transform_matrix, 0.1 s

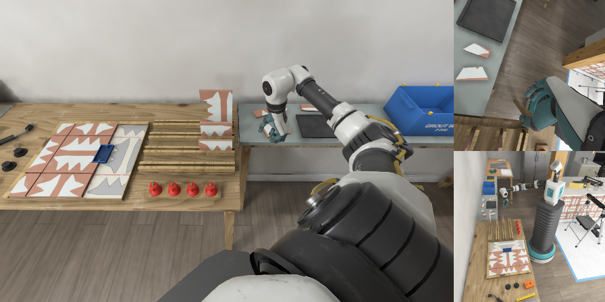R 377 -529 142, 41 23 -88, -76 -44 -47, 40, tips 15 19 124, 24 74 125, 6 74 126, -10 40 66, -21 39 59. Base. Head -40 50. Camera 50 -57 706, 49 -41 -77, -64 -77 0
matrix: 0.502 -0.763 0.407 0.377 -0.865 -0.444 0.233 -0.529 0.003 -0.469 -0.883 0.142; gripper: 0.040; thumb: 0.015 0.019 0.124; index: 0.024 0.074 0.125; middle: 0.006 0.074 0.126; ring: -0.010 0.040 0.066; little: -0.021 0.039 0.059
base: 0.000 0.000 0.000
head: -0.699 0.871

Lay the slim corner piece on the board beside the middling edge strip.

matrix: 0.579 -0.701 0.417 0.384 -0.816 -0.502 0.288 -0.523 0.007 -0.507 -0.862 0.137; gripper: 0.035; thumb: 0.015 0.023 0.124; index: 0.024 0.071 0.125; middle: 0.006 0.070 0.126; ring: -0.010 0.040 0.065; little: -0.021 0.039 0.060
